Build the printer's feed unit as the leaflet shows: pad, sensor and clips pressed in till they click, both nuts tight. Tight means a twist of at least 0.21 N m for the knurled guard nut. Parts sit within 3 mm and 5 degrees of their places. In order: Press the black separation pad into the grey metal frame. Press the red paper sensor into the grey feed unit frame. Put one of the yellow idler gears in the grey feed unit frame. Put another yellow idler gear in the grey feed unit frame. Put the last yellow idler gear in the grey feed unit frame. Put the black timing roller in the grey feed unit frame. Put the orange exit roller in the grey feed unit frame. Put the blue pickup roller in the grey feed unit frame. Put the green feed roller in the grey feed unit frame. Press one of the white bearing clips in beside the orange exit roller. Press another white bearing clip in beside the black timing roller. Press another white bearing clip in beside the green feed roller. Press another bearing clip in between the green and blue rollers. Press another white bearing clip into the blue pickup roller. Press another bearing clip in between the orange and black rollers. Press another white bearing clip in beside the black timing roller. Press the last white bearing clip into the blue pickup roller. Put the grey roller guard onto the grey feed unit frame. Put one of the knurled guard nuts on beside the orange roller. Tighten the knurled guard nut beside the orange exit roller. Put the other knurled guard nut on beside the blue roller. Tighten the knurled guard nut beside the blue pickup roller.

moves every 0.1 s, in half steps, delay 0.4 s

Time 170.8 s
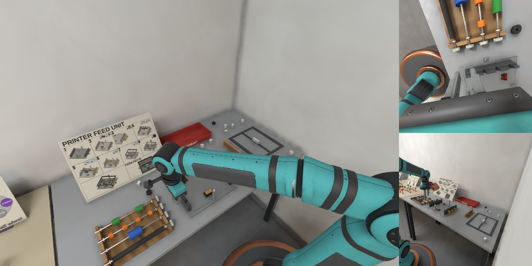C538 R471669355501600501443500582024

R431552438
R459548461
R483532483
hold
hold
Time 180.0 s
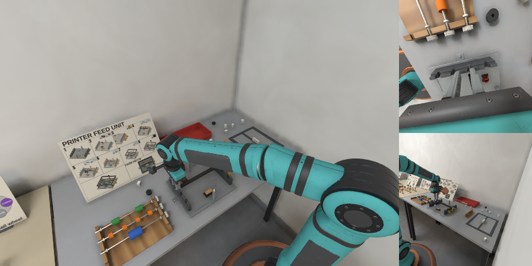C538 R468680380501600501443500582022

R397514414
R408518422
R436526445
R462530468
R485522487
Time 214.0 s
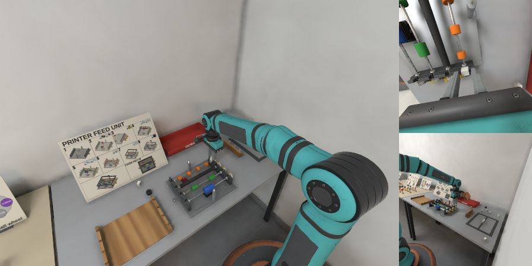C538 R513681429500600500442500582027

R504506594502414501500
R504510594502412501500
R503512596502412501500
R503516596502412501500
R503518596502414501500
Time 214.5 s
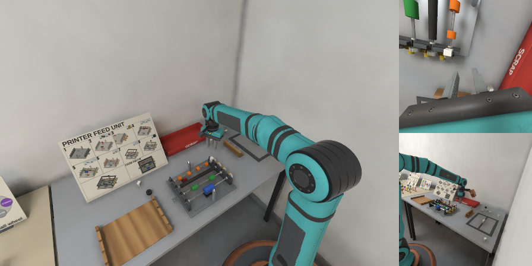C538 R514678446500600500411500545031

R503524588501418498500
R504528581501426498500
R503532558502448501500
R502532536502472501500
R502522514
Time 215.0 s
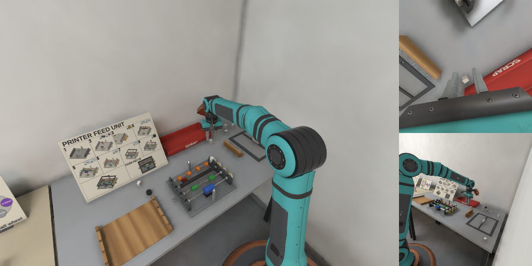C538 R515682468500600499403500475031

R500508503
hold
hold
R500508497500496500500
R500518497500490500500
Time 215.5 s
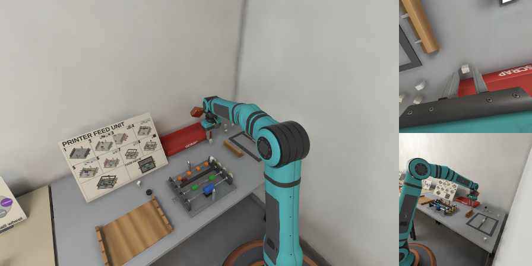C538 R515689479500600500415500447031

R500524497
R501522498
R501514498
R501508498
hold
R500498497
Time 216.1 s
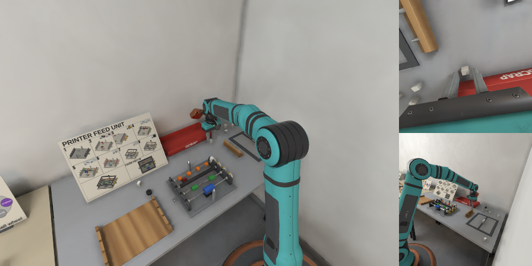C538 R515692479500600500418500443031

R500496497500500500469
hold
hold
hold
hold
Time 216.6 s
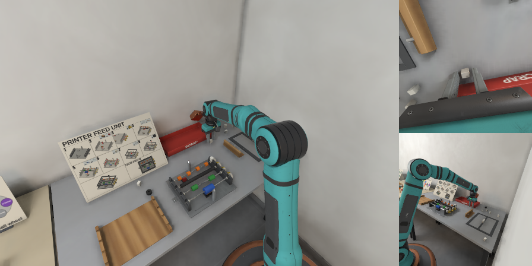C538 R515695479500600500418500443031

hold
R501480488500498500500
R502464477500490500500
R504450449502468501500
R507448424502444501500
R510448404500426500500
R508452395498420499500
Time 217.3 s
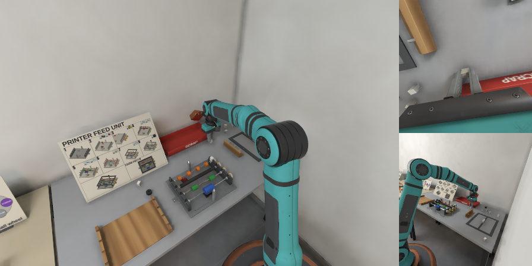C538 R515693478500600500418500443017

R509458391498418499500
R512460390497416500500
R512464390497416500500
R511468392497416500500
R509474391498416499500
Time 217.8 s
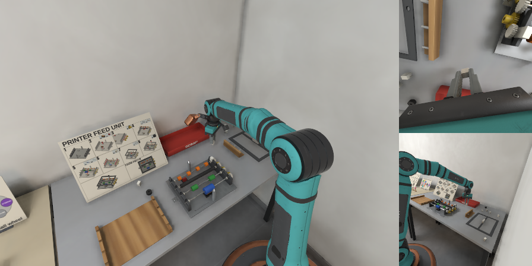C538 R517682459500600501456501410017

R509480394500418500500
R510490404497426500500
R508502417497436500500
R506518443497460500500
R503528465
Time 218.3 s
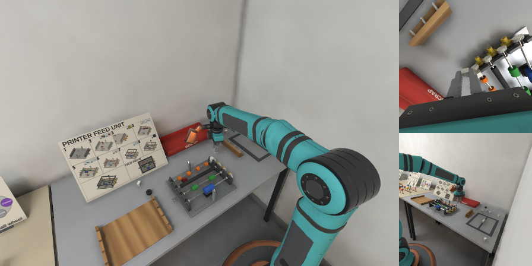C538 R519675435500600501523501403017

R502522484500496500500
R500510493
hold
hold
hold
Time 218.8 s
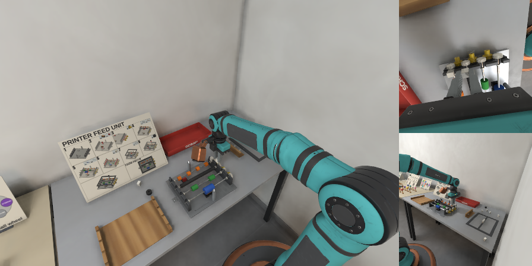C538 R520678420500600500556500417017

R500502497
R498504496
R496506495
R498506496
R500506497
R501506498
R501504498
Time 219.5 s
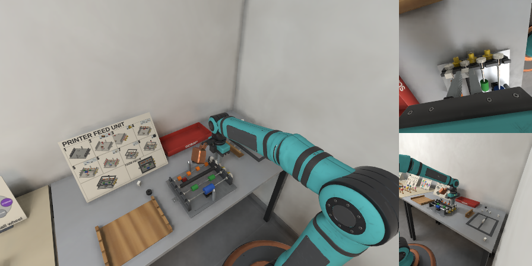C538 R520680420500600500557500418017

hold
hold
R501498498
hold
hold
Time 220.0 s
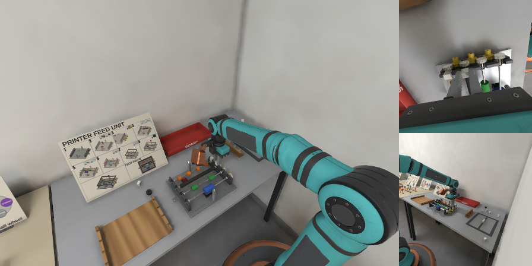C538 R520681419500600500557500418017

hold
R501510498
R501522498
R500526497
R500524497
hold
R501522498
R501508498
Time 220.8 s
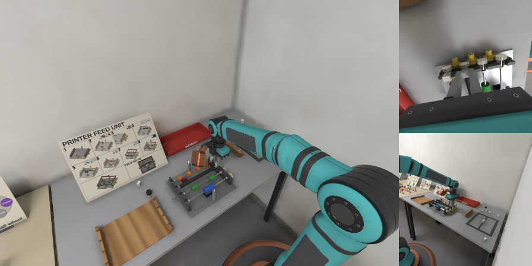C538 R520684419500600500557500418017

R501496498
R501492498
hold
R501492498500500500500
hold
hold
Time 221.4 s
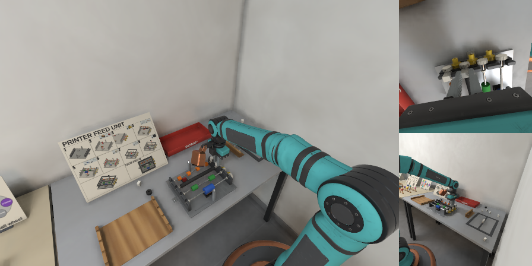C538 R520684419500600500557500418017

R500494497
R500498497500500500510
hold
hold
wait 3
R501484498
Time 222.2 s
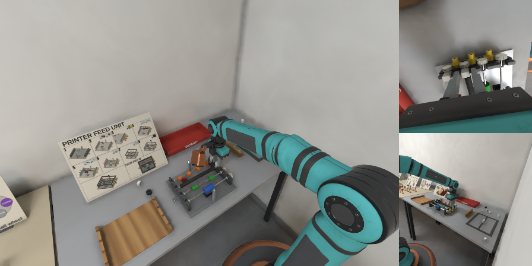C538 R520683419500600500557500418027

R503470502500502500500
R507464525500508500500
R516472553500520500500
R524484591500538500500
R531492615500554500504
R535498630500564500500
R537504634501566498500
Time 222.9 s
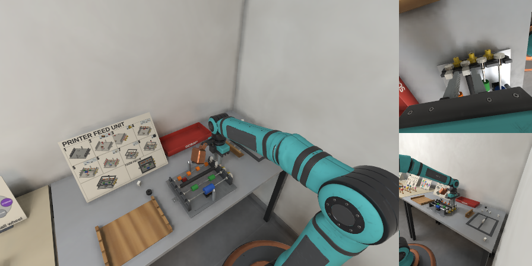C538 R520679421500600500555500417027

R537508634501568498500
R537510634501566498500
R537512634503566500500
R537514634503566500500
R537516634503566500500
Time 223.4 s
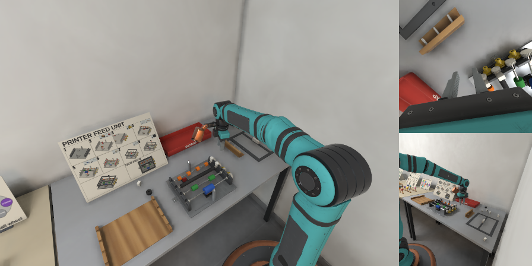C538 R527678447499600499517499401031

R535518633501566498500
R533522626501562498500
R530526613501556498500
R521530581503536500500
R512530548503518500500
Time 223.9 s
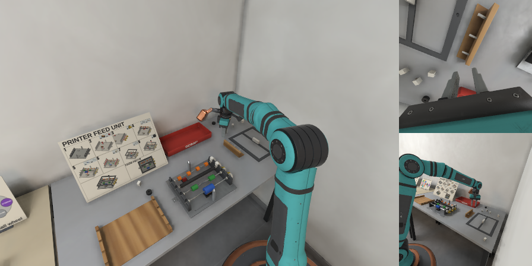C538 R535681479499600499463499407031

R506520519
hold
hold
hold
R498508499501504498500
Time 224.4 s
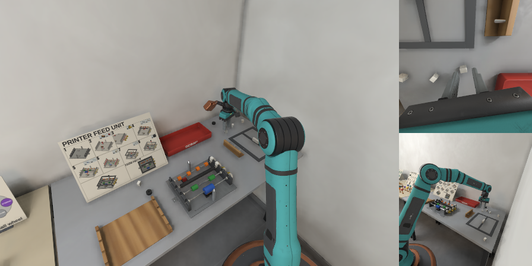C538 R541688502499600499432499427031

R498518499501508498500
R500524497500508500500
R502522497
R502514497
hold
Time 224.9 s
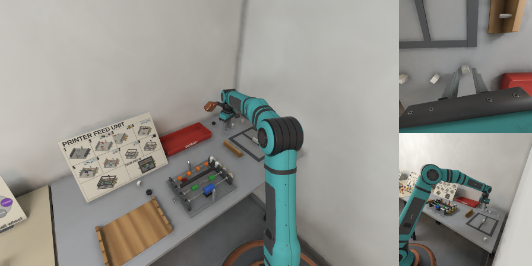C538 R542690503500600500431500427031

hold
hold
R500498497500500500469
hold
hold
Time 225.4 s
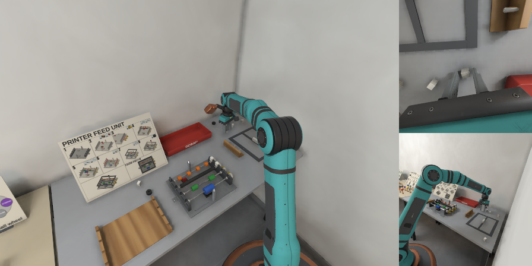C538 R542695503500600500429500430031

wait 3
R498478489
R496460475502496501500
R491444440503480500500
R487442405500462500500
R481446378500446500500
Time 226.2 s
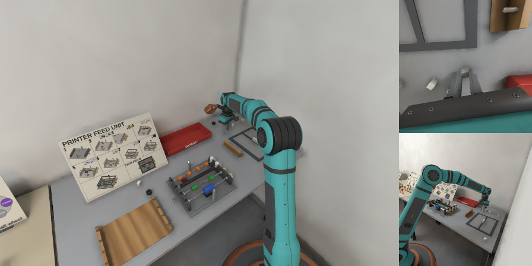C538 R542695503500600499429500430017

R478452366500440500500
R477460361500438500500
R478466359497438500500
R479470357497436500500
R479472357497436500500
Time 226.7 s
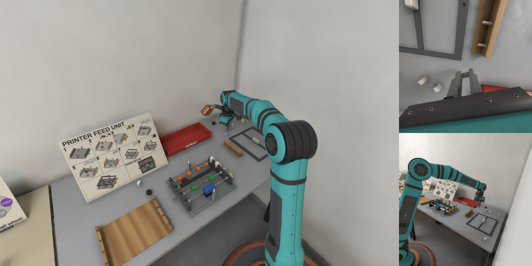C538 R539684485500600501449501414017

R477476356497436500500
R476480355497436500500
R476484355497436500500
R477488356498436499500
R479498364498440499500
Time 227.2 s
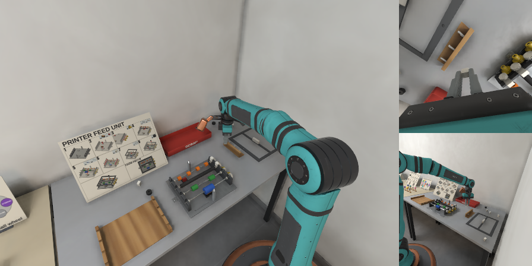C538 R534677456500600501493501400017

R481508378499446502500
R487522412499464502500
R492530445
R496526475
R499512492
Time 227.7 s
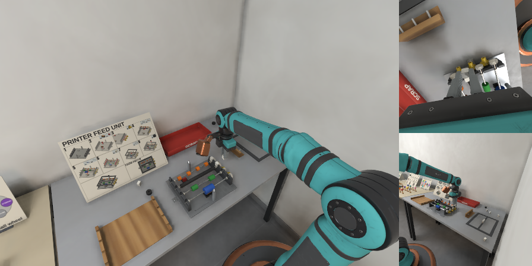C538 R528674420501600501547500412017

hold
hold
R500500497
R500504497
R498506496
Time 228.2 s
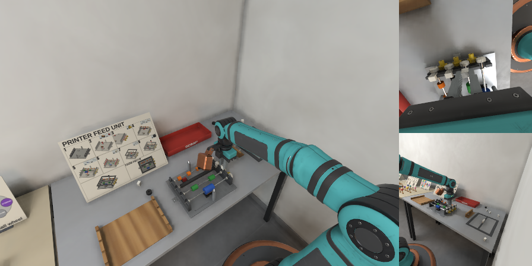C538 R526679411500600500557500418017

R498506496
R500506497
R501506498
R500504500
hold
hold
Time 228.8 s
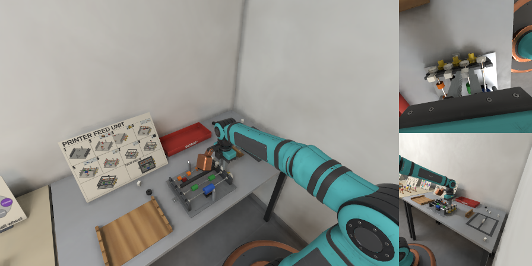C538 R526681410500600500557500418017

R501498498
hold
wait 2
R501510498
R500522497
R500526497
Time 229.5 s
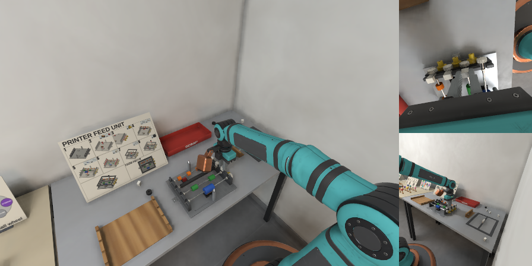C538 R526682410500600500557500418017

R500524497
hold
R501522498
R501508498
R501496498
R501492498
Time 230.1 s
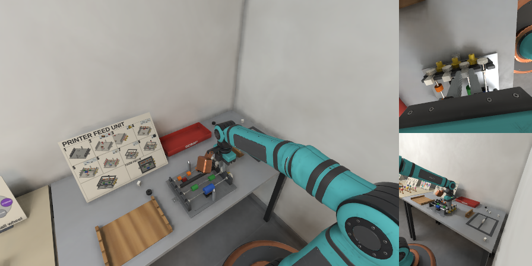C538 R526684410500600501557501418017

hold
hold
R500496497
R500498497500500500510
hold
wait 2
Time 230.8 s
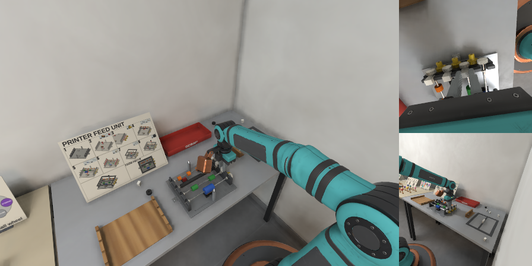C538 R526684410500600500557500418017

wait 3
R501484498
R497470498500498500500
R471464496500494500500
R437470492500490500500
R398484488500482500500
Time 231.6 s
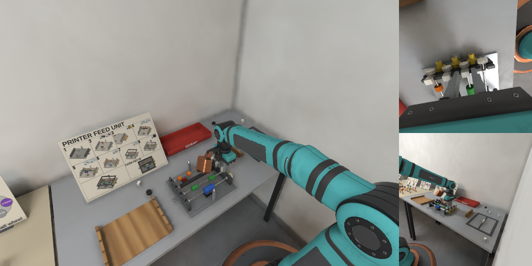C538 R526683410500600500557500418027

R373492485500474500500
R358498482500468500500
R354500481499466502500
R354504481499466502500
R354506481499466502500
